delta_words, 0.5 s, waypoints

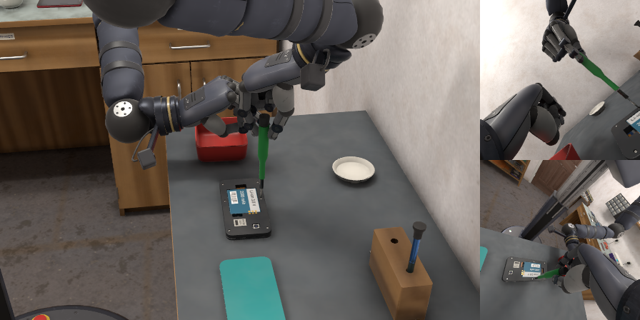R 36 472 787, 1 99 15, -93 -5 37, 1, tips 16 38 124, 18 62 125, 7 45 62, -10 43 56, -22 42 51. L 34 528 902, 86 49 16, -51 86 8, 0, tips 21 -44 81, 17 -48 124, 6 -44 74, -10 -40 66, -23 -38 60. Base. Camera 1489, 0 56 83, 100 1 0

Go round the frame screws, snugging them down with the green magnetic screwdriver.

R down 5 near 3 cw 12 close 1t504522491i501480492m500500500r500499500l500500500 L right 1 tipaway 0t500500500i500500501m500500501r500500500l500500500 B500500500
